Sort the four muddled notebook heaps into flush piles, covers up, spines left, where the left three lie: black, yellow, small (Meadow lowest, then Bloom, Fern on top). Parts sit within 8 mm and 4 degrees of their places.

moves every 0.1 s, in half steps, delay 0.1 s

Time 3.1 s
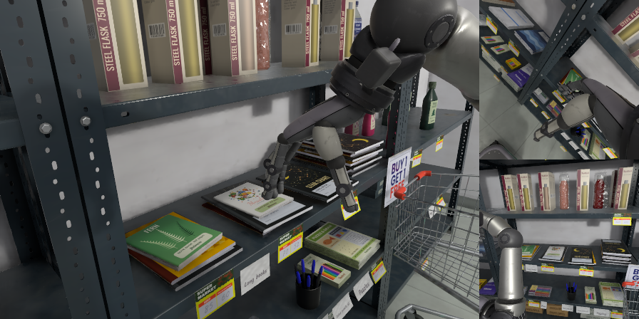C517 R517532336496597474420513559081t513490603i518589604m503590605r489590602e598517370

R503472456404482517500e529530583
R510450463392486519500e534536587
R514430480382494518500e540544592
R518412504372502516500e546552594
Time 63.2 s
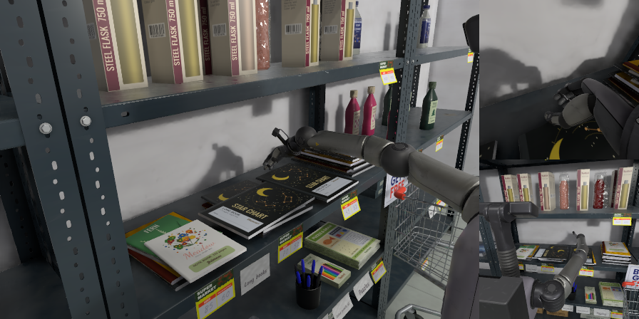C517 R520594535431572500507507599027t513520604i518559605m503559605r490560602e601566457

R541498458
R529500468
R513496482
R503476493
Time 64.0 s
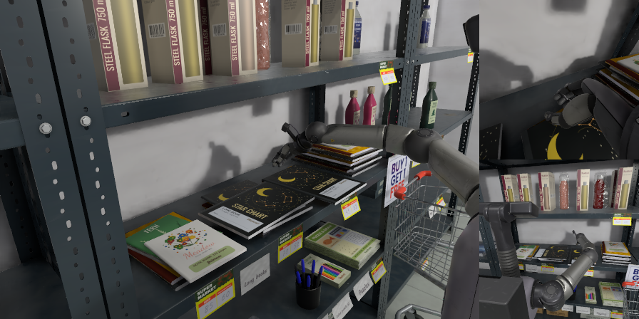C517 R527589528430572501511509599027t513520604i518559605m503559605r490559602e617558460

R621486415445598522500r500500501
R642490400436614529500
R649494393432618534500
R649500393431616541500
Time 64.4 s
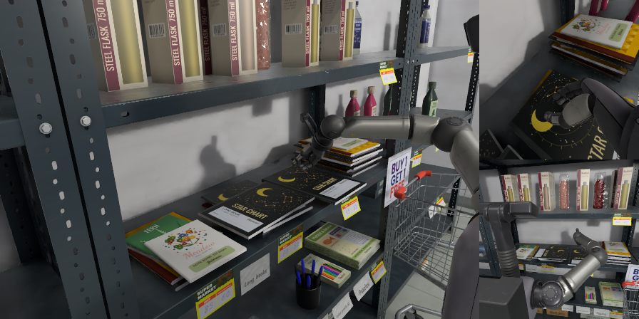C517 R544586516427566517553539576027t513520604i518559605m503559605r490560602e632551458

R649506393432614545500e620534483
R649512393434612552500e628562477
R644514396439608554500e629584469
R619518410449590549500
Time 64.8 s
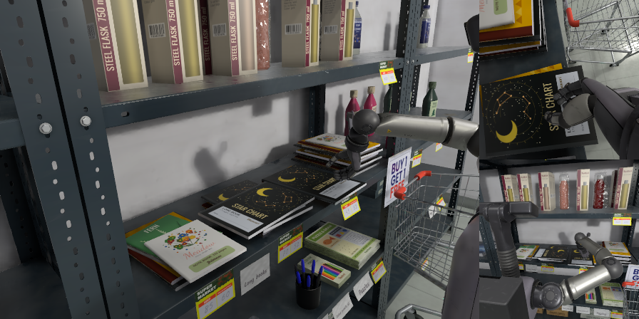C517 R570586499430557543567574509027t513520604i518559605m503559605r490559602e653555455

R587524432462568539500
R549534461478540524500
R520546482
R504554495
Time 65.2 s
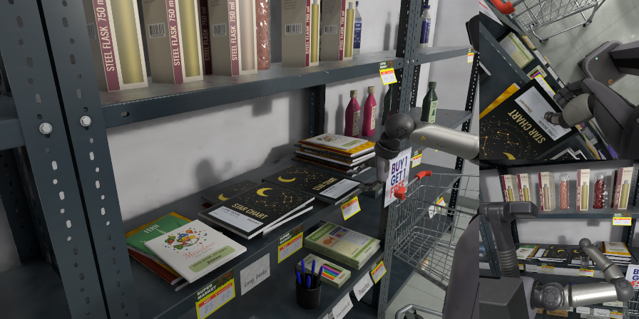C517 R588591486440552560538585464027t513520604i518559605m503559605r490559602e669569449

R498552499
R498536499
R498518499
hold
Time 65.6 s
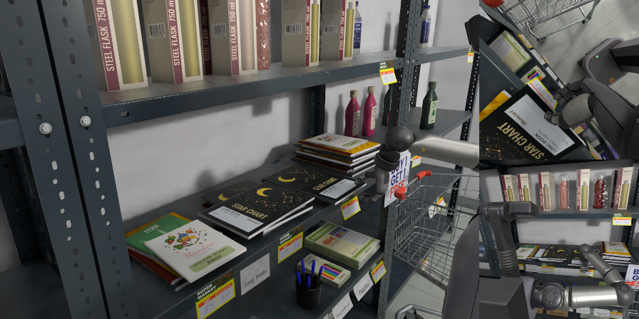C517 R588599486440553560537585463027t513520604i518559605m503559605r490559602e671573448

hold
hold
R488498508
R478498518500502500500
R466498528
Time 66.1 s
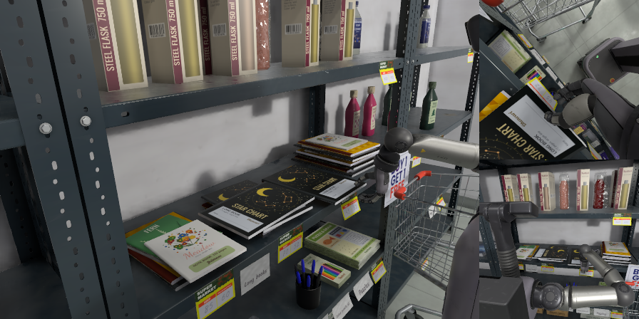C517 R587599487440553560538585463027t513520604i518559605m503559605r490559602e671573448

R462500533
R465498530
R474498522501500503500
R488494510514500514500
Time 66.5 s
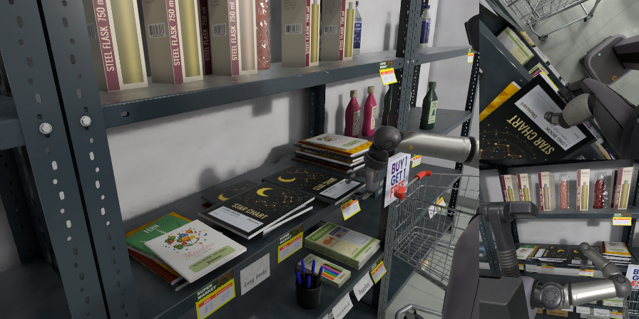C517 R582599492441553560537585462027t513520604i518559605m503559605r490559602e666567451

R501488498530500528500
R510480491550500549500
R512474485562500564500
R510474485562500564500
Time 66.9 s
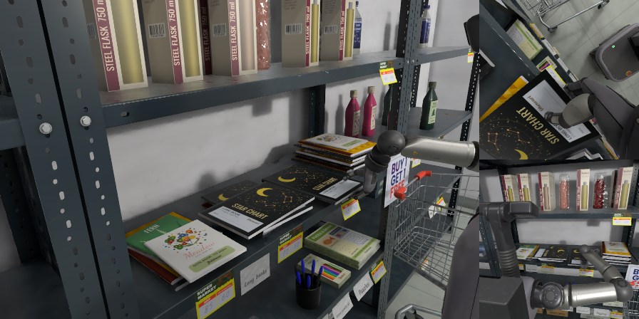C517 R581598494435535567525594475027t513520604i518559605m503559605r490560603e670573449

R507476486551500551500t500504500i500501500
R504482489533500532500t500505500
hold
Rt500504500i500501500
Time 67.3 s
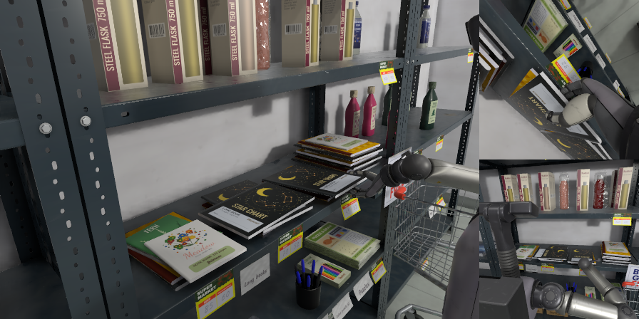C517 R582592492430491571494600507026t513522604i518561605m503560605r490560603e680589438

Rt500504500
hold
Rt500504500m500499500
Rt500504500
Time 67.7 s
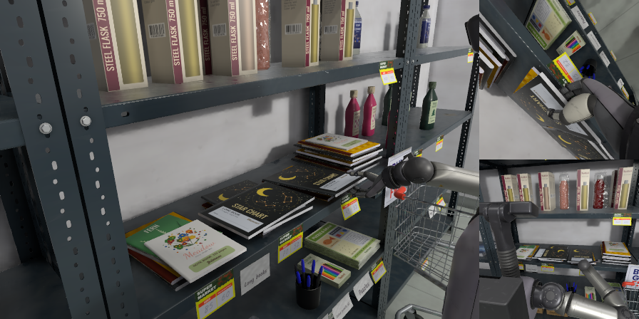C517 R582592491431488571492599509022t513527604i518562605m503560605r490560603e681590437

hold
Rt500504500
hold
Rt500504500
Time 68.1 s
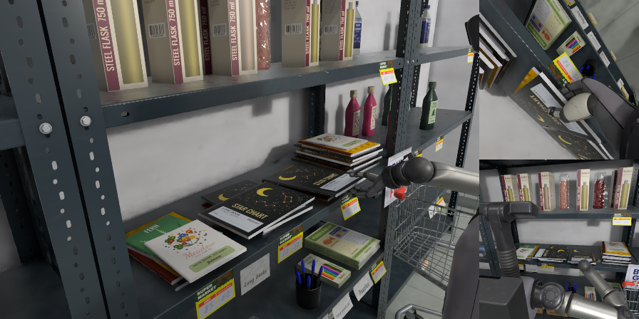C517 R582592491431488571492599509018t513531604i518562605m503561606r490560603e681590437

Rt500504500
hold
Rt500502499i500498500m500498499r500498499
Rt501512494i500492498m500494498r500497499
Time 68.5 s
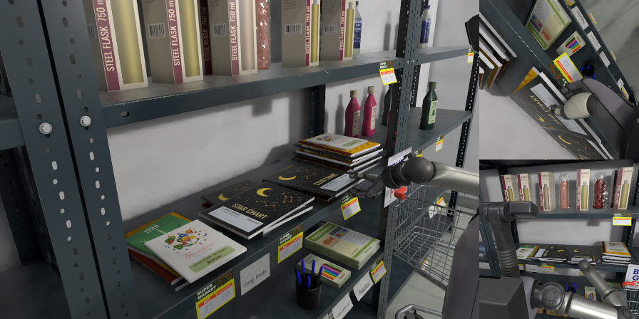C517 R582592491431488571492599509013t513535605i518562605m503561606r490560603e681590437

Rt503524487i499485496m500490497r500495499
Rt504529481i499481494m501489496r500495499
Rt504525483r500495499
Rt504525483m501490496r500495499
hold
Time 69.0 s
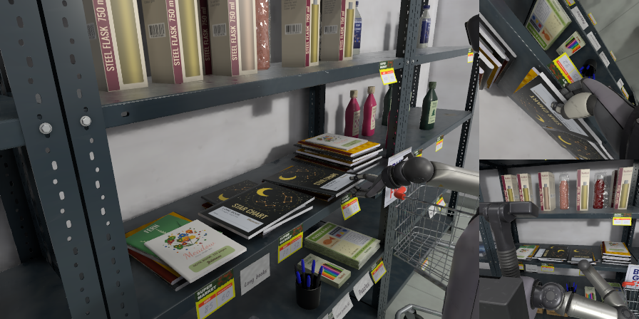C517 R582592491431488571492599509003t513541602i517557604m504558604r489557602e681590437

hold
Rr501495499
hold
R498494499
R499482497503500503500
R501466498506500507500
R501444496509500510500
R501430496510500512500
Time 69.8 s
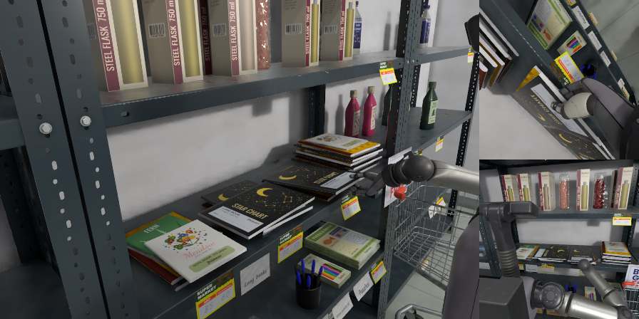C517 R582590491431487571491599510004t514541602i517557604m504558604r490557602e681590437

R499426497510500512500
R499434497510500512500
R499456497
R499476497
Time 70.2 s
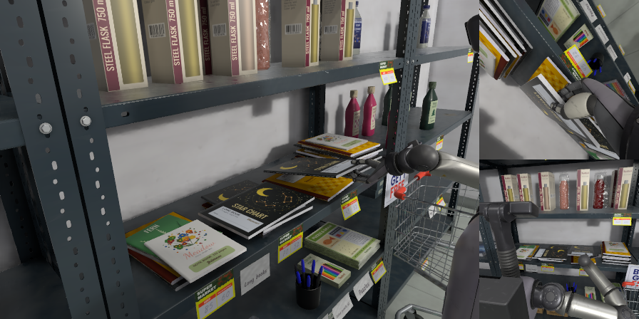C517 R583579491431480570486598514005t514540602i517557604m504558604r490556602e680589438

R499490497503500503500
hold
hold
R463498484
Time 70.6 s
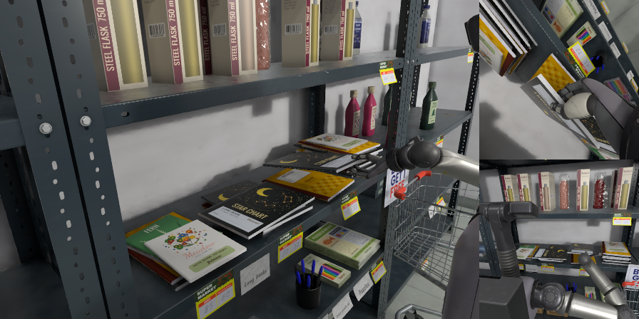C517 R583575491432477569484597517005t514540602i517557604m504558604r490556602e680589438

R426500470
R390498450
R380498438503498503500
R386498427
